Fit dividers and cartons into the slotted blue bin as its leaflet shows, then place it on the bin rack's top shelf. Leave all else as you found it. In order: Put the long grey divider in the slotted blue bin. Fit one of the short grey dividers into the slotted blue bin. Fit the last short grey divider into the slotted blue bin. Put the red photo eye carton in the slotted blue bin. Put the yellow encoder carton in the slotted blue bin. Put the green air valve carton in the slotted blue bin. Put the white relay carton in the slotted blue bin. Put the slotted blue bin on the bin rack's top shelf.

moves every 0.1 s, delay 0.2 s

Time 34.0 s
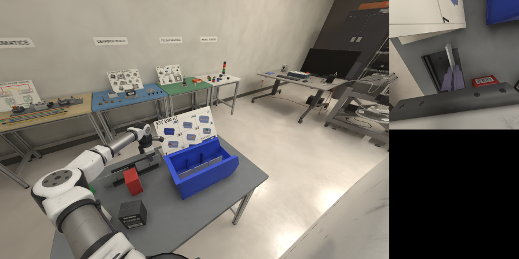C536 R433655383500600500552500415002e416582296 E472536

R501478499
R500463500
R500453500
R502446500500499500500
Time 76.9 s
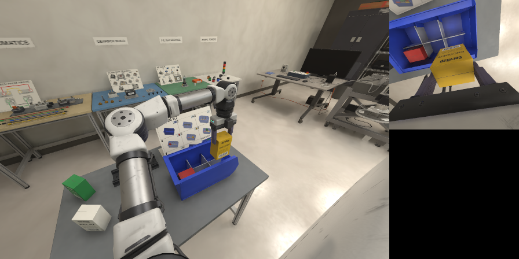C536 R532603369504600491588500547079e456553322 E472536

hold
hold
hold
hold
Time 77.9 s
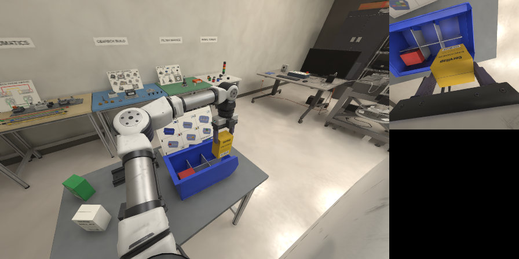C536 R533606371504600492589500546079e458555324 E472536

R500539499e497521505
R500538500
R500536500
R500533500
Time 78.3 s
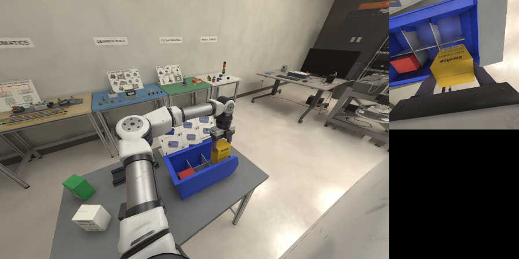C536 R532621371504600492589500546079e456562325 E472536

R500530499
R500527499
R500525499
R500522500500500501500
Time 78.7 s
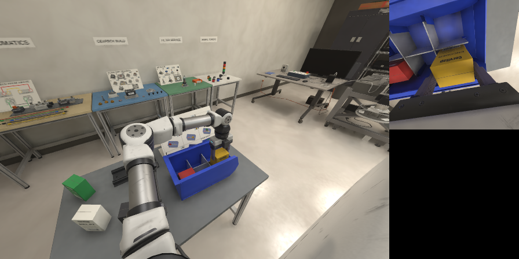C536 R532635371504600492589500546079e455569327 E472536

R500521500
R500518500
R500515500
R500509500
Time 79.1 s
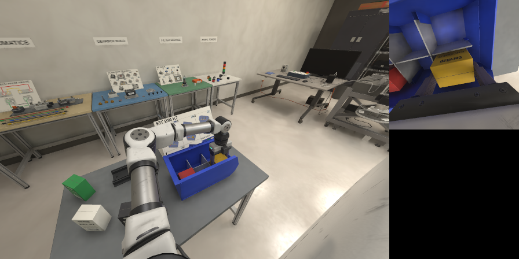C536 R533645371504600492589501546079e456573328 E472536

R500505500500500500507
hold
hold
hold
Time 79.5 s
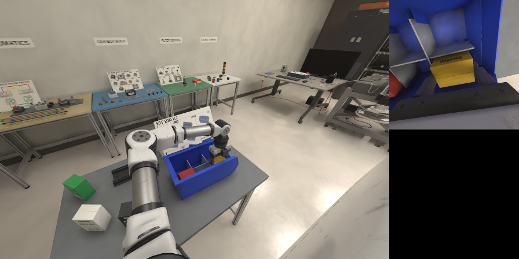C536 R533648372504600492589500546079e456575328 E472536

R500504500500500500500
hold
hold
R500505500500500500510
R500505500500500500507
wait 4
R500495500
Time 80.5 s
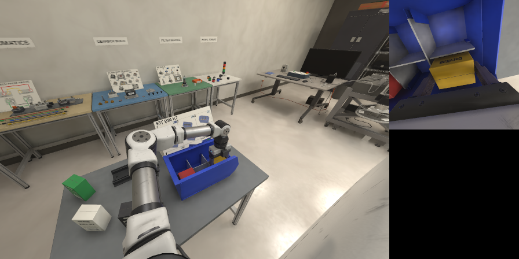C536 R533649371504600492589500546086e456575328 E472536

R500485500
R500470500
R500455500
R493449499500501500500
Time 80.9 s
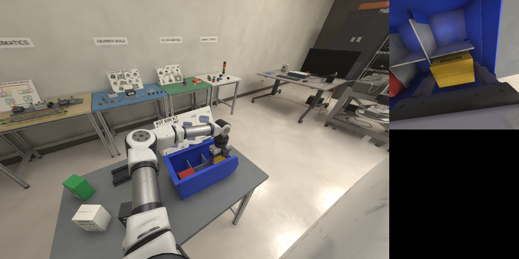C536 R533647371503600492589501546086e456574328 E472536

R480451497500503500500
R464465494500505500514
R450482492500506500500
R442497491501507500500e456501473
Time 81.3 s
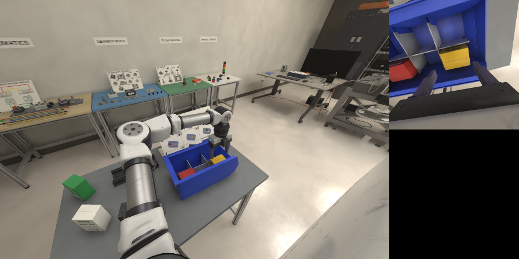C536 R529629371503600493590500544086e453565325 E472536

R440502490501508500500
R440503490501508500500
R440502490500508500500
R440502490500508500500
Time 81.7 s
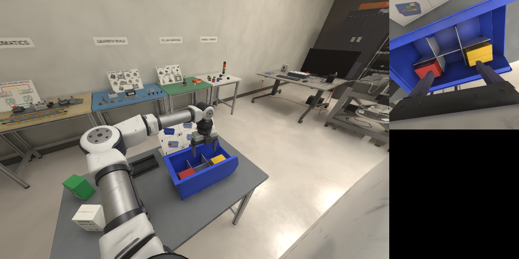C536 R508624367503600494593499536100e436563314 E472536

R441502490500508500500
R440502490501508501500
R440502490501508501500
R440502490501508500500
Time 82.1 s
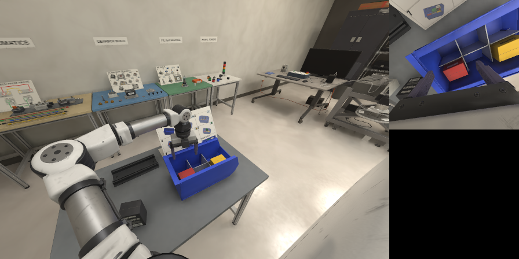C536 R484625363503600494597499525100e422564300 E472536

R441502490501507500500
R440502491501507500500
R440502491501508501500e484508468
R440504490500508501500
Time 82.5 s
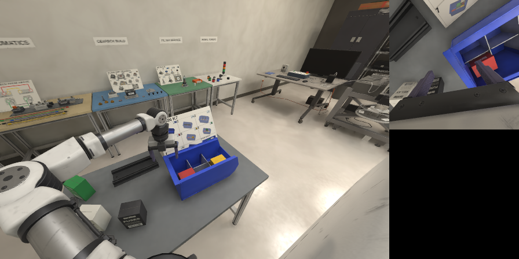C536 R460626359502600495599499514100e412566285 E472536

R441505490500508500500
R440505490501508500500
R440505490501508500500
R441506490501508501500
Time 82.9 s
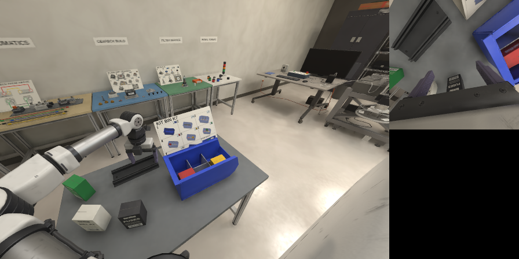C536 R435627355501600496600499503100e406569273 E472536

R441506490501507501500
R441506490501507501500
R440506490501508500500
R441506490501508500500
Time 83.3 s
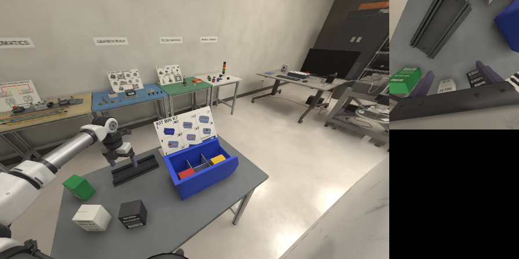C536 R411630351501600497600499492100e403571263 E472536

R441506490501508501500
R441506490501508501500
R441506490501508501500
R442505490501507501500
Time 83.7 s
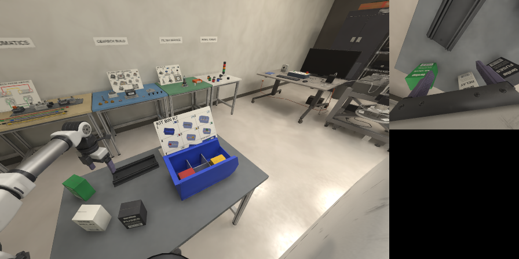C536 R387632347501600498598499481100e402574259 E472536

R445505491501507501500
R454505493501506500500
R467504495500505500500
R481502498500503501500
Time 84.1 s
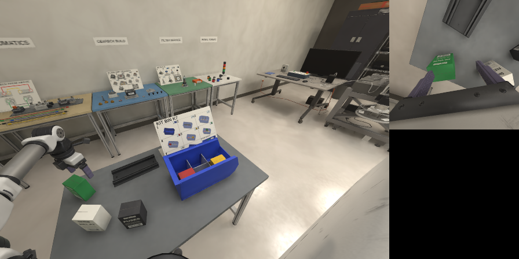C536 R364634343500600500596499471100e402577262 E472536

hold
hold
hold
hold
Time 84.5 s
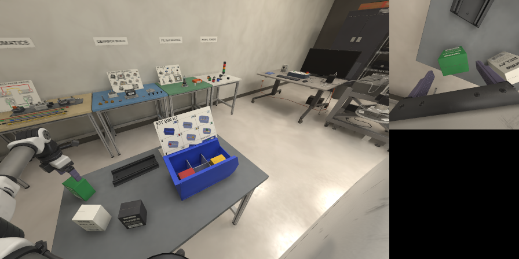C536 R354635341501600500594499466100e403578266 E472536

hold
R500499500
hold
R500500500
hold
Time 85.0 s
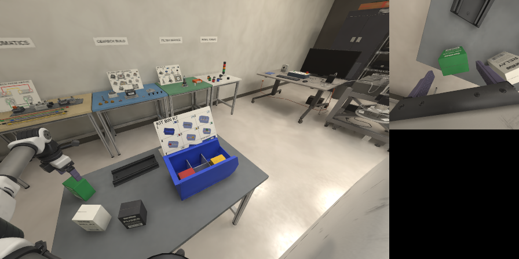C536 R355635341500600500594500466100e403578265 E472536

hold
R499509497
R497519494500501500500
R497527494
R498527496
R499524498
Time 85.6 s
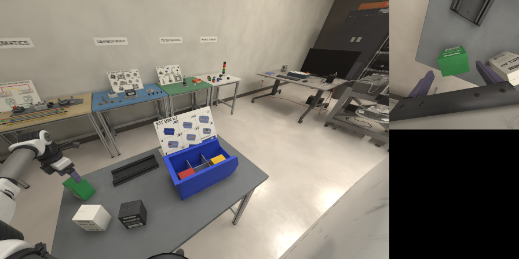C536 R354638340500600500594500466100e402580265 E472536

R500520498
R500512500
hold
hold
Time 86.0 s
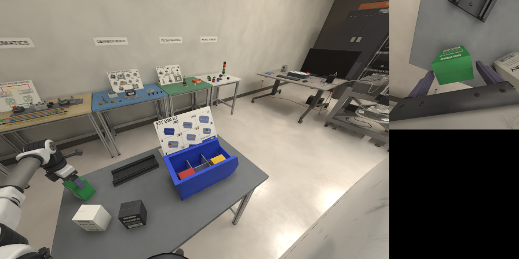C536 R353648339500600500594500465100e402584264 E472536

R500500500500500500476
hold
hold
hold
hold
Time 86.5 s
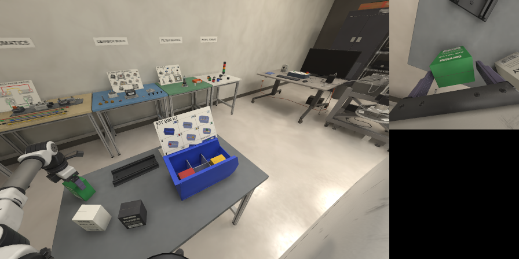C536 R353649339500600500594500466096e402585264 E472536

hold
R500498500
R500490500
R501478500
R504463501500499500500
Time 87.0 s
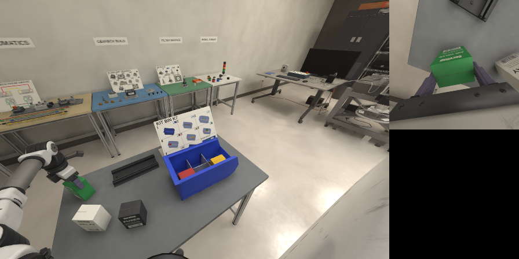C536 R353649339500600500594500466079e402585264 E472536

R510453503500498500500
R525456507500496500500
R539465510500494500500
R549475512500492500500
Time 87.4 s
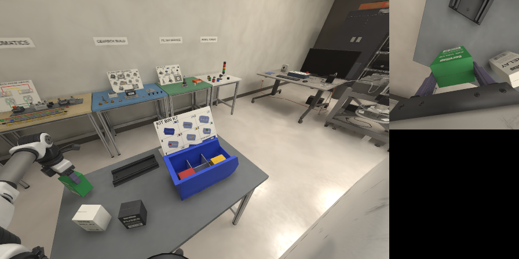C536 R355637340500600500594500467079e402578263 E472536

R553479513500491500500e500490493
R555481514500491499500
R555482514500492499500
R554482514500492499500
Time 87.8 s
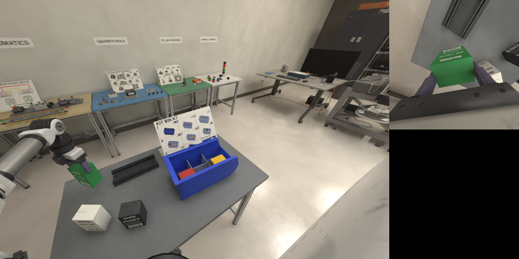C536 R373625344499600500597501476079e402572259 E472536

R555482514500491500500
R555481514500491500500
R555481514500491499500
R554482513500491499500
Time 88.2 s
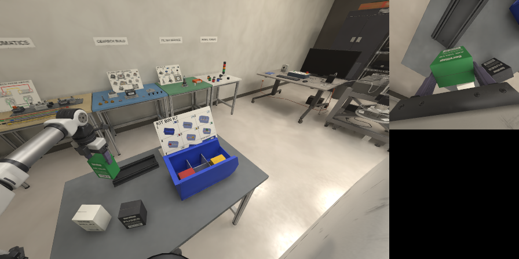C536 R395618349500600500599500488079e403567260 E472536

R554482514500492500500
R554482514500492500500
R554481514500491500500
R555483513500491499500
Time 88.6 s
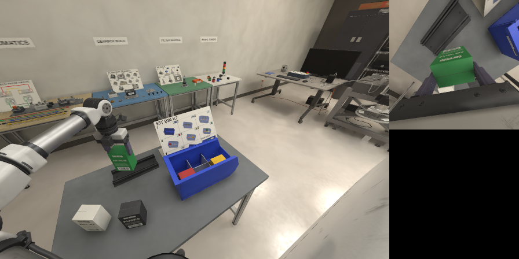C536 R417611355500600500600500501079e406561266 E472536

R555485513500491499500
R556489514500492500500
R556492514500491500500
R557496514500491500500
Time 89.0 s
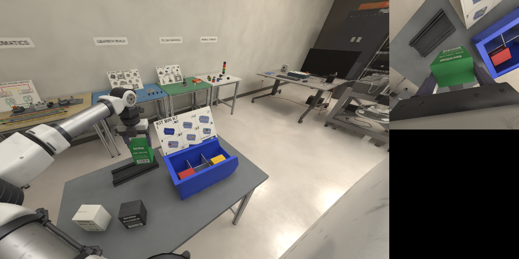C536 R439604360500600500599500513079e410555276 E472536

R556498514500491500500
R557499514500491500500
R557498514501491499500e522503534
R557499514500491499500e523511537
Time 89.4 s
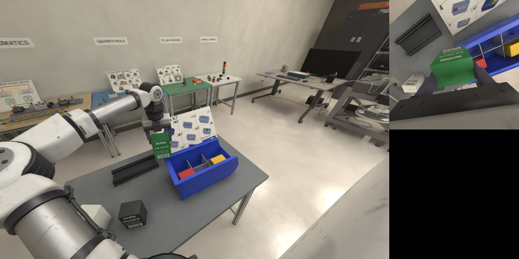C536 R462603366500600500597501526079e418551288 E472536

R556500514500491500500e527508536
R553500513500492500500
R549499511500493500500
R537499509500494500500
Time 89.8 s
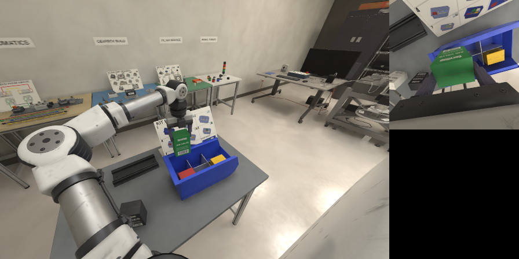C536 R485602372500600500593500538079e429553303 E472536

R525499506500496500500
R511499503
R504499501
R500499500501500500500
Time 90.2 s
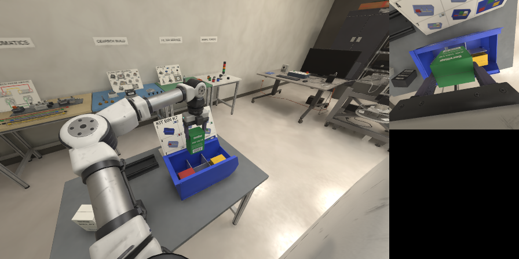C536 R500602376500600499589501546079e439551311 E472536

hold
hold
hold
hold
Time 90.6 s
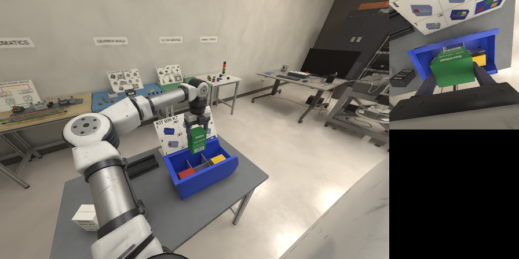C536 R501602376500600500589500546079e439551312 E472536

R502508500
R504518500501500501500
R504530500
R502536500
R500539499
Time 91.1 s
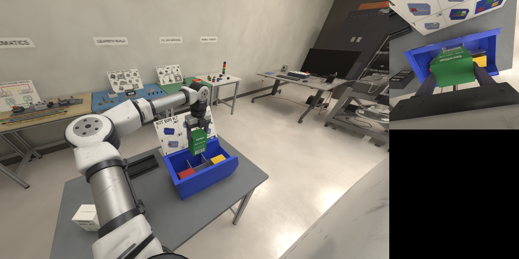C536 R502607376499600501589500546079e439552312 E472536

R500539499
R500537499
R500535500
R500533500
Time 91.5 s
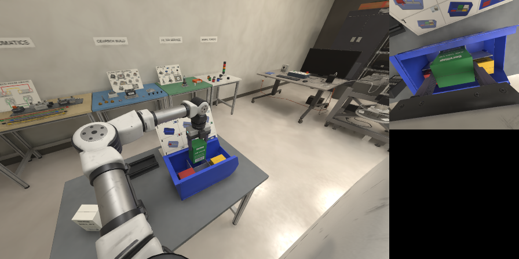C536 R503623376499600501589500546079e438559314 E472536

R500531499
R500527500
R500524500
R500523500
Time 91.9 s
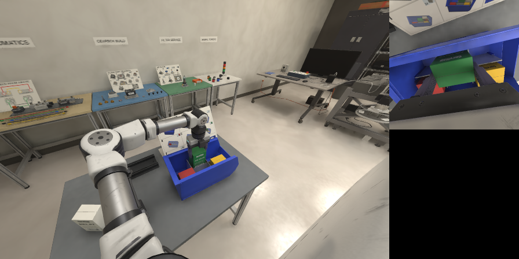C536 R503636376499600501589500546079e437565315 E472536

R500522499
R500519500
R500515500
R500508500
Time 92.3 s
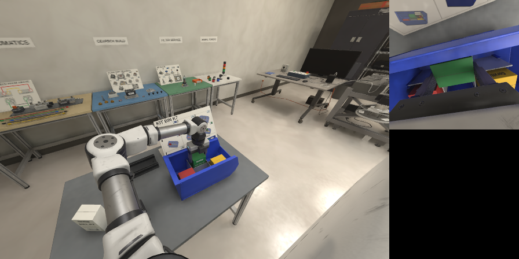C536 R503646376499600501589500546079e437570317 E472536

R500503500
hold
hold
R500502500500500500507
hold
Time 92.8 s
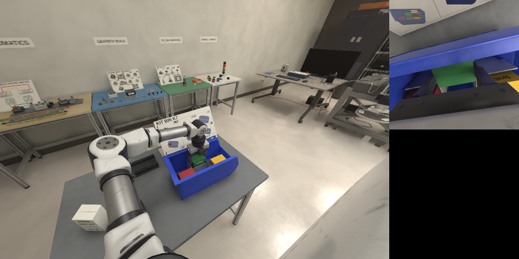C536 R503648376499600501589500546079e437572317 E472536

hold
hold
hold
hold
R500493499
